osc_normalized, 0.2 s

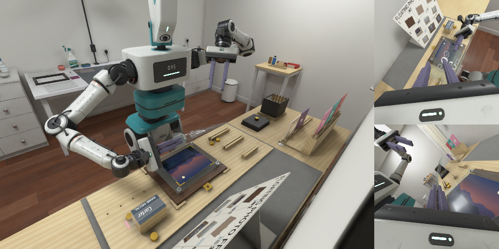R 382 -152 140, 2 100 -4, 55 -5 -83, 4. L 406 37 348, 33 -49 -81, -83 -56 0, 40. Base. Camera 864 -563 626, -61 58 -53, 68 74 3

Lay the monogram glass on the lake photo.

[0.116, -0.233, -0.058, -0.049, 0.320, -0.017, 1.00, 0.000, 0.000, 0.000, 0.000, 0.000, 0.000, 0.37, 0.000, 0.000, 0.000]
